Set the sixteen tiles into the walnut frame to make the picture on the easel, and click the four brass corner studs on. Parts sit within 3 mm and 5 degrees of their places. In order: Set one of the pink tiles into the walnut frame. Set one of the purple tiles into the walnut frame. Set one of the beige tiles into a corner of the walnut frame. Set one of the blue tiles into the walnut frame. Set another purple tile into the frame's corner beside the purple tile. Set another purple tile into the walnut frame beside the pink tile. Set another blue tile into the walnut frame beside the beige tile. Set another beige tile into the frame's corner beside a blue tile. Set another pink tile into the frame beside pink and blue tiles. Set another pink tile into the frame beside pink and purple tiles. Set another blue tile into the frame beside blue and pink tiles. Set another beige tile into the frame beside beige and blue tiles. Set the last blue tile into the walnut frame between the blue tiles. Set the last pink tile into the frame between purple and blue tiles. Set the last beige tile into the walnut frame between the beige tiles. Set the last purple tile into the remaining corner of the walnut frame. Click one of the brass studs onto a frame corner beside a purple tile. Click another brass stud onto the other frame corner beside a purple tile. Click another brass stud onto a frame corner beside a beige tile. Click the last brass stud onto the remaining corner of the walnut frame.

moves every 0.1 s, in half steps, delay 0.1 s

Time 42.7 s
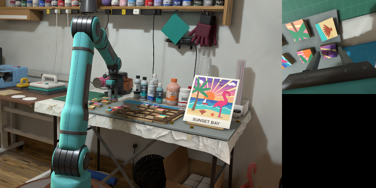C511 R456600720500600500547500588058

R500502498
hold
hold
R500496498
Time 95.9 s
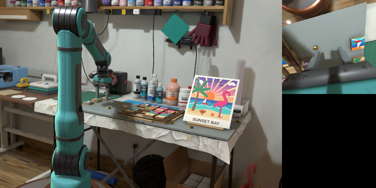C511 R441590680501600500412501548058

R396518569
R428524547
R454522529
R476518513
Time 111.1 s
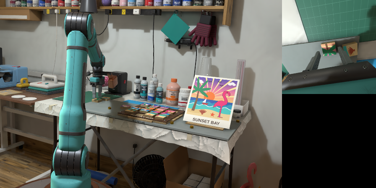C511 R431595715500600500539500592058

R500500500
hold
R500500498
hold
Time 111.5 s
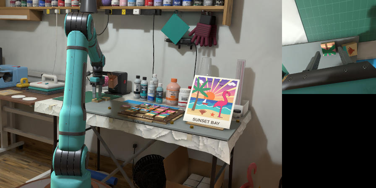C511 R431595715500600500539500592058

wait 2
R500496498500502500500
R500494498500506500500
R501494496500510500500
R501496496500510500500
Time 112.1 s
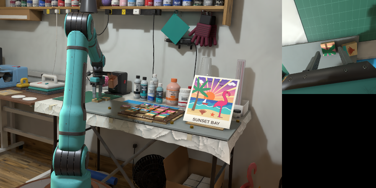C511 R431595715500600500540500592058

hold
R500500498
hold
hold
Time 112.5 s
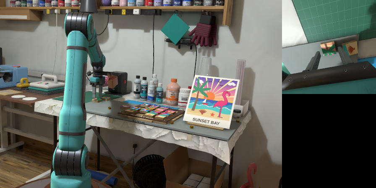C511 R431596715500600500544500590058

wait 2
R498494498502498500500
R498492498502494500500
R498494498500492500500
R498496498500490500500
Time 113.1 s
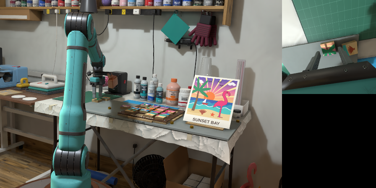C511 R431595715500600500543500590058

R498500500
R498500498
R498500498
hold
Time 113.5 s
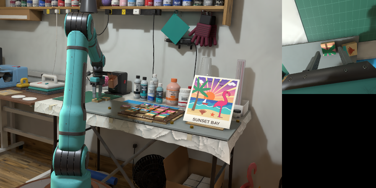C511 R431595715500600500539500592058

hold
R500496498500504500500
R500494498500506500500
R500494498500508500500
R501496496500510500500
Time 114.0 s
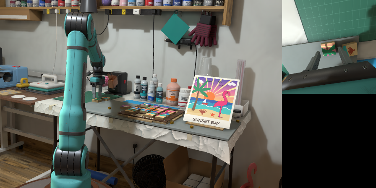C511 R431596715500600500540500592058

R501498496
R500500498
R500500498
hold
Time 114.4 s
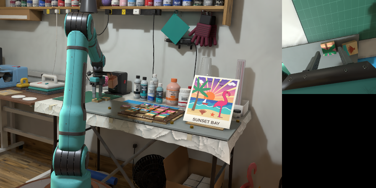C511 R431595715500600500544500590058

hold
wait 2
R498510498
R498522498
R498528498
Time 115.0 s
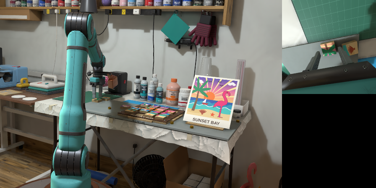C511 R431596715500600500544500590058

R498526498
R498518498
R498510498502500500480
hold
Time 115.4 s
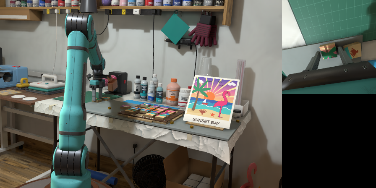C511 R431601715500600500544500590058

R500500498
hold
R500496498
R500482498
R500464498500500498500
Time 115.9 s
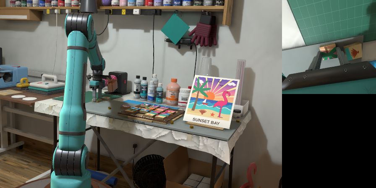C511 R431601715500600500544500590047

R503448495500498498500
R510440490500490500500
R532446477500476500500
R558458462500458500500
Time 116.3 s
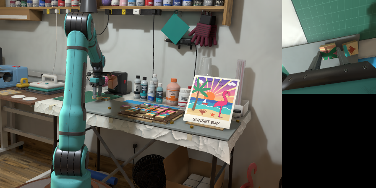C511 R431595715500600500543500590047

R591474445500442500500
R615486430500430500500
R632492417500422500500
R639496411500418498500
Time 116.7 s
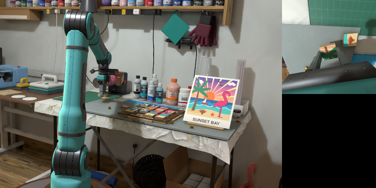C511 R443590708499600500516500599047

R644496410500418498500
R644498410500418498500
R646498408500418498500
R646498408500418498500
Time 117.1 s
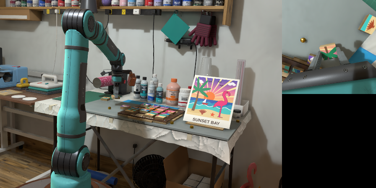C511 R465590694499600500472499596047

R644500410500418498500
R639502413500418498500
R622510423500424498500
R603516435498432498500
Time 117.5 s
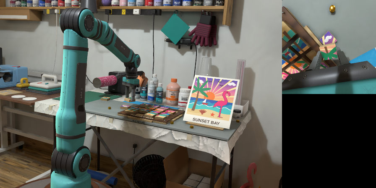C511 R488590680499600500433499574047

R572520455498450498500
R546520471498468498500
R522516485500484498500
R508512492
